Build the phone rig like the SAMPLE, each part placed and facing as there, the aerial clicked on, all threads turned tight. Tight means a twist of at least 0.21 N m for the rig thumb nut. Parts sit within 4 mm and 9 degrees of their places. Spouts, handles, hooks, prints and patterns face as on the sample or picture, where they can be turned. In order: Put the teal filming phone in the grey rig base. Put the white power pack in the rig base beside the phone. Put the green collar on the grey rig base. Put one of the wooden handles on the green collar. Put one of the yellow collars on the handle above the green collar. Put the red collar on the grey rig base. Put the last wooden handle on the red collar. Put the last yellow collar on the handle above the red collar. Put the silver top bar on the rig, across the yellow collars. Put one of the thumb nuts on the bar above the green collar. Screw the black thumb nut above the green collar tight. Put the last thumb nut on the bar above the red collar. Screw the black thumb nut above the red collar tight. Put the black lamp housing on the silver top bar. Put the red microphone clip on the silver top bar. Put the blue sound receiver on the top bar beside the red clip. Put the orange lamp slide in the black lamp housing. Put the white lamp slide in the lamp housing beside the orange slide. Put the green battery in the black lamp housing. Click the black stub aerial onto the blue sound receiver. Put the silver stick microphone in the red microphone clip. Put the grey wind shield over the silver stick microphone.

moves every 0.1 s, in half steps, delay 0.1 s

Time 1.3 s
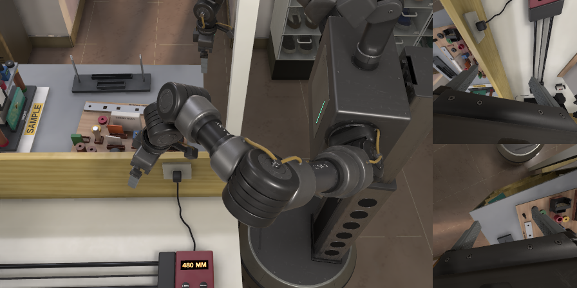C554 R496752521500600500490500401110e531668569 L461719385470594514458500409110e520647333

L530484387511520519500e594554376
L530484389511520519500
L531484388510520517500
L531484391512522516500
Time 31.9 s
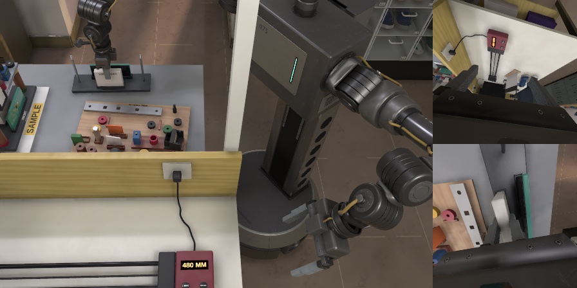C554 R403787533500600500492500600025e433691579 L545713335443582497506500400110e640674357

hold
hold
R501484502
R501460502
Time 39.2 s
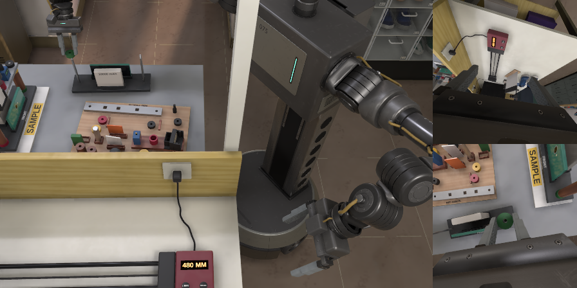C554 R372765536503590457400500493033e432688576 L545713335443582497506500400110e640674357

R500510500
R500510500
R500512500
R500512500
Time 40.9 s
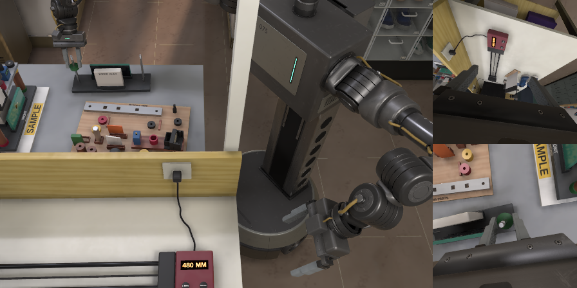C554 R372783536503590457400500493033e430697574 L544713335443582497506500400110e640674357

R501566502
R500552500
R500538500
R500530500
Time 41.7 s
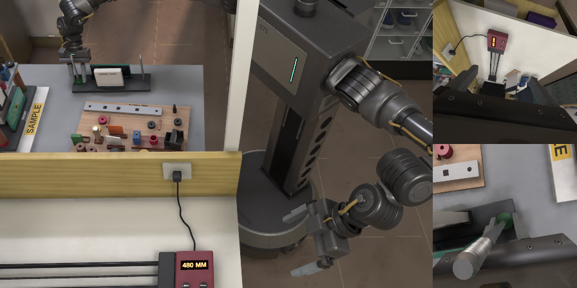C554 R372800536503590457400500493033e430708570 L545713335443582497506500400110e640674357

R500502500500500500512
hold
hold
hold
R500494500
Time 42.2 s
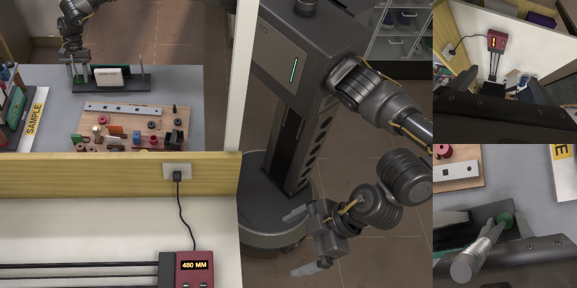C554 R372800536503590457400500493045e430708571 L545713335443582497506500400110e640674357

R500470500
R500442500
R500420496500502500500
R500414481502508499500
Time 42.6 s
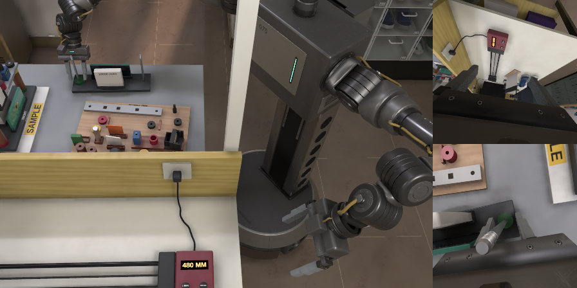C554 R371795536503590457400500493045e430705572 L544713335443582497506500400110e640674357

R501424446503522498500
R503438407504538500500
R506456378506550499500
R511468366506556499500
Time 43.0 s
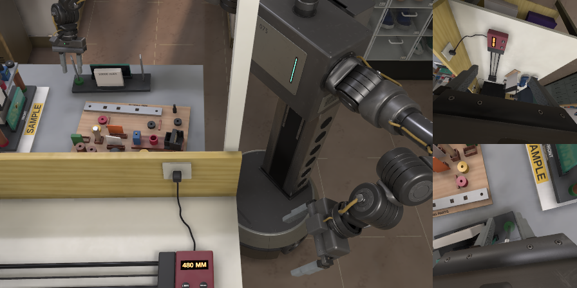C554 R372780526497591459400500508045e431696575 L545713335443582497506500400110e640674357

R519480360506558499500e482488446
R526484364505560497500
R535484363505562497500
R542486368505562497500
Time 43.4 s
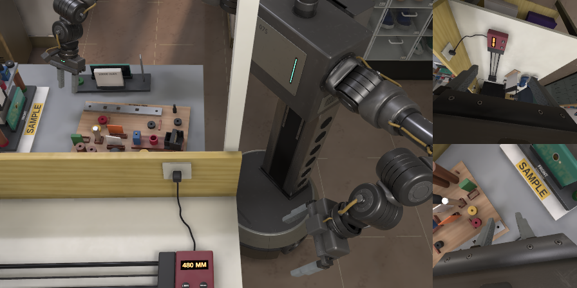C554 R375775499483593467411500546045e428694565 L545713335443582497506500400110e640674357

R549486371504560495500
R555486374504560495500
R562488377504560495500
R570490379503560493500e518488350
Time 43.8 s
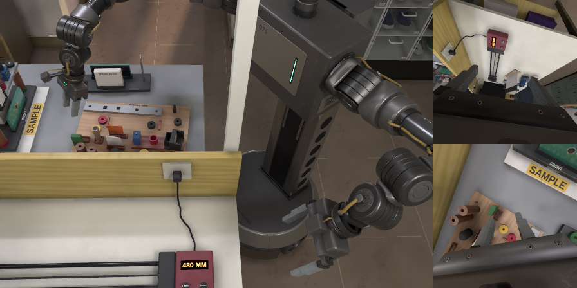C554 R384772472474595480438500579045e425693541 L544713335443582497506500400110e640674357

R575498388501558495500e529482350
R572508401501552495500e540476360
R554524431502538496500e536492397
R533528457501524497500
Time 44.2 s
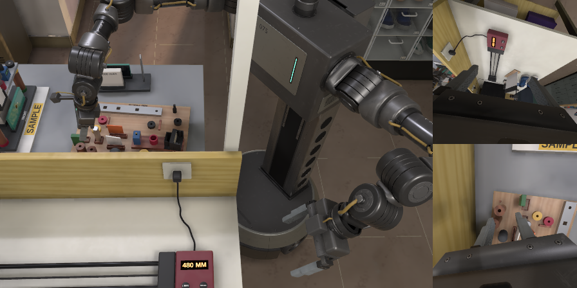C554 R399772449473596492473500596045e430690511 L545713335443582497506500400110e640674357

R514524485499512498500
hold
hold
hold
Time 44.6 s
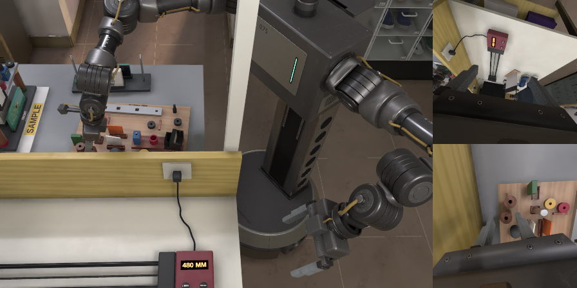C554 R403776443473596495485500599045e433691503 L544713335443582497506500400110e640674357

hold
hold
R500520500
R500540500
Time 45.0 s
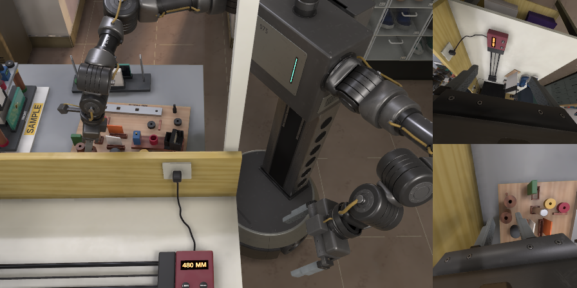C554 R403776443473596495484500599045e433691503 L545713335443582497506500400110e640674357

R500554500
R499550498
R501544502
R502532499500500500474
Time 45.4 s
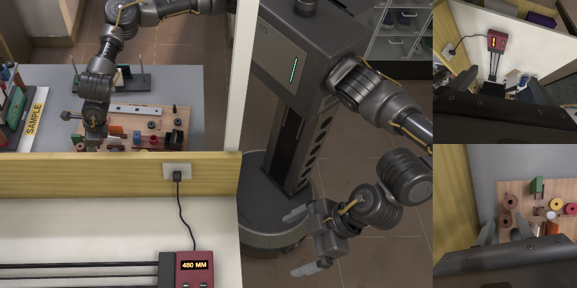C554 R403785443473596495484500599045e433697502 L545713335443582497506500400110e640674357

R501516502
R500506500
hold
R500500500
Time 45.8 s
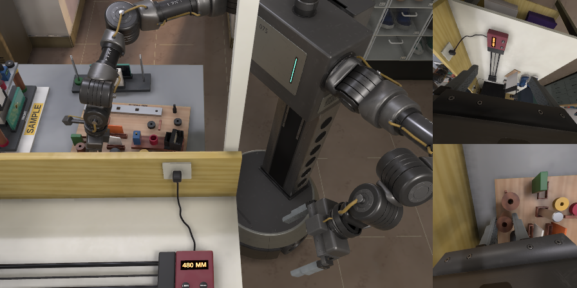C554 R403789443473596496484500599030e434700502 L545713335443582497506500400110e640674357

hold
R500498500
R500482500
R500460500
R498426504
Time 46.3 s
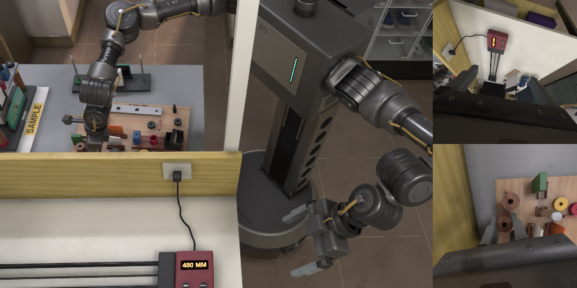C554 R403787443473596495484500599029e433700502 L544713335443582497506500400110e640674357

R497400511e498424515
R491380528e499394526
R485382549e502382543
R475396575500502500500e496400568
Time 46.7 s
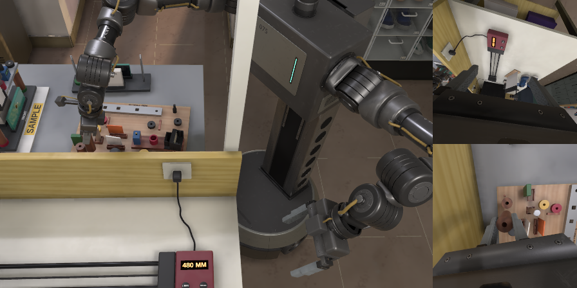C554 R402767447473596495484500599029e433685505 L545713335443582497506500400110e640674357

R465418598502504499500e490430589
R459446615502504499500e484462605
R455468624502504499500e485478611
R455480627500504500500
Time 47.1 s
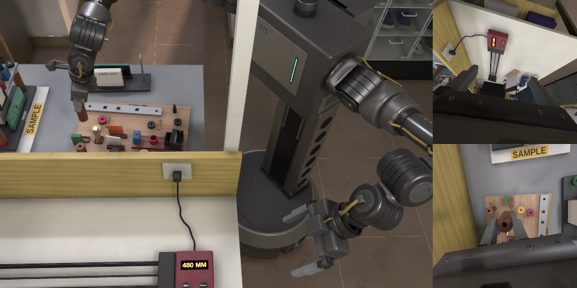C554 R395752467473596496486500599029e431670522 L545713335443582497506500400110e640674357

R455484627500504500500
R456486626500504500500
R456488626
R455488627500504500500
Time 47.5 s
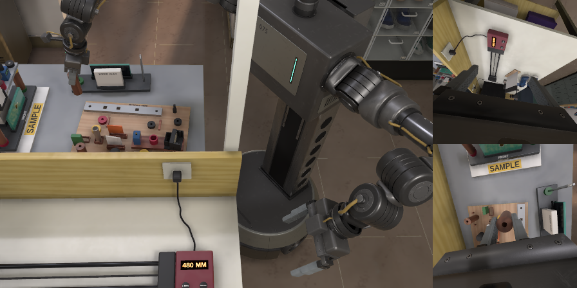C554 R386748493473596497489500599029e429669546 L545713335443582497506500400110e640674357

R455488627e513504592
R454490630501504502500e517504588
R456492626501504502500
R461500614500504500500
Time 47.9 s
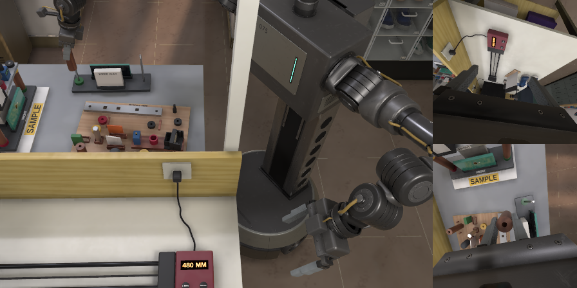C554 R377746519473596497491500600029e432670566 L544713335443582497506500400110e640674357

R465508598
R475518568
R488524535503502501500
R496516512
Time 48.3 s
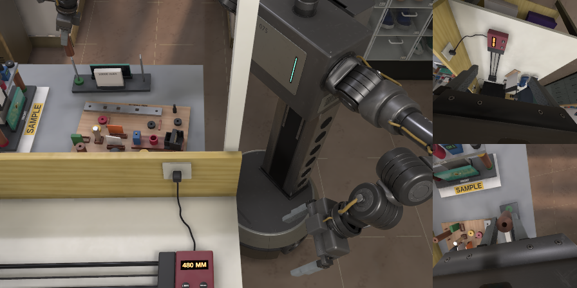C554 R371749536473596497493501600029e435674577 L544712335443582497506500400110e640674357

hold
hold
hold
hold
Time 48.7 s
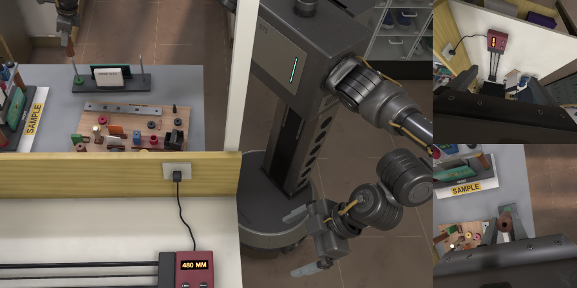C554 R371750537473596499493499600029e435675577 L545713335443582497506500400110e640674357

R500502500
R500504500
R500506500
R500508500
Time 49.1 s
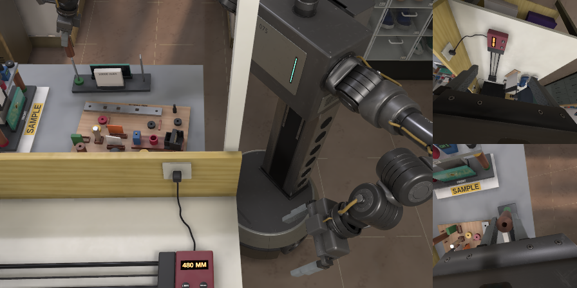C554 R371751537473596499493500600029e435675577 L544713335443582497506500400110e640674357

R500512500
R501512502
R501510502497500499500
R500510500
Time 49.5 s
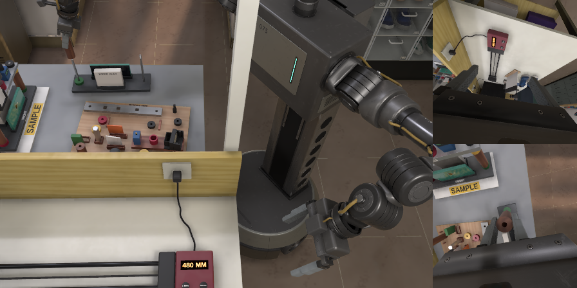C554 R371753537473596499493500600029e434676577 L544713335443582497506500400110e640674357

R502510499500500500500
R502510499
R500510500
R500512500
